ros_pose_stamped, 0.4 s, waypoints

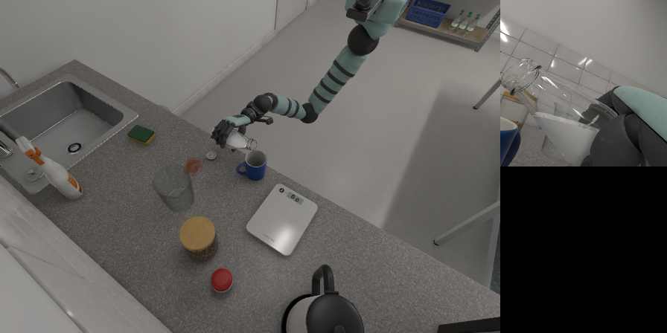R 598 -218 1003, 81 10 -58, 58 -29 76, 42, tips 18 13 124, 23 77 125, 5 62 126, -13 71 121, -36 85 109. Base. Camera 1064 196 1758, -48 -32 -82, -57 82 1
pose: {position: {x: 0.5976, y: -0.2183, z: 1.0033}, orientation: {x: 0.700, y: 0.547, z: 0.392, w: 0.238}}
gripper: {position: 0.0417}
thumb: {thumb_x: 0.0181, thumb_y: 0.0131, thumb_z: 0.1237}
index: {index_x: 0.0232, index_y: 0.0772, index_z: 0.1254}
middle: {middle_x: 0.0050, middle_y: 0.0623, middle_z: 0.1264}
ring: {ring_x: -0.0130, ring_y: 0.0713, ring_z: 0.1213}
little: {little_x: -0.0360, little_y: 0.0848, little_z: 0.1092}
base: {forward: 0.0000, left: 0.0000, turn_left: 0.000}

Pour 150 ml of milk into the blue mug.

pose: {position: {x: 0.5978, y: -0.2186, z: 1.0050}, orientation: {x: 0.701, y: 0.548, z: 0.390, w: 0.237}}
gripper: {position: 0.0251}
thumb: {thumb_x: 0.0181, thumb_y: 0.0501, thumb_z: 0.1147}
index: {index_x: 0.0222, index_y: 0.0662, index_z: 0.1234}
middle: {middle_x: 0.0050, middle_y: 0.0373, middle_z: 0.1194}
ring: {ring_x: -0.0130, ring_y: 0.0673, ring_z: 0.1203}
little: {little_x: -0.0360, little_y: 0.0815, little_z: 0.1098}
base: {forward: 0.0000, left: 0.0001, turn_left: 0.000}
